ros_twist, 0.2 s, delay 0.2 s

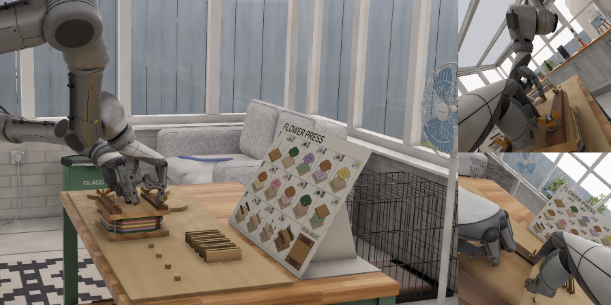R 662 -51 105, 0 0 -100, 100 9 0, 20, tips 15 26 134, 15 78 136, 7 47 80, -11 43 71. L 638 23 85, 22 -54 -81, -29 76 -58, 0, tips 23 -48 87, 20 -48 133, 6 -47 81, -10 -43 72. Base. Camera 275 -1629 526, 34 92 -19, 94 -34 3

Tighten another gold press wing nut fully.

right_twist: {linear: {x: 0.035, y: 0.009, z: 0.063}, angular: {x: -0.01, y: -0.01, z: 0.02}}
right_gripper: {position: 0.016}
right_thumb: {thumb_x: 0.000, thumb_y: 0.000, thumb_z: 0.000}
right_index: {index_x: 0.000, index_y: 0.000, index_z: 0.000}
right_middle: {middle_x: 0.000, middle_y: 0.000, middle_z: 0.000}
right_ring: {ring_x: 0.000, ring_y: 0.000, ring_z: 0.000}
left_twist: {linear: {x: 0.001, y: 0.005, z: -0.001}, angular: {x: 0.00, y: 0.00, z: 0.00}}
left_gripper: {position: 0.000}
left_thumb: {thumb_x: 0.000, thumb_y: 0.000, thumb_z: 0.000}
left_index: {index_x: -0.003, index_y: -0.002, index_z: 0.005}
left_middle: {middle_x: 0.000, middle_y: 0.000, middle_z: 0.000}
left_ring: {ring_x: 0.000, ring_y: 0.000, ring_z: 0.000}
cmd_vel: {linear: {x: -0.001, y: 0.000}, angular: {z: 0.01}}
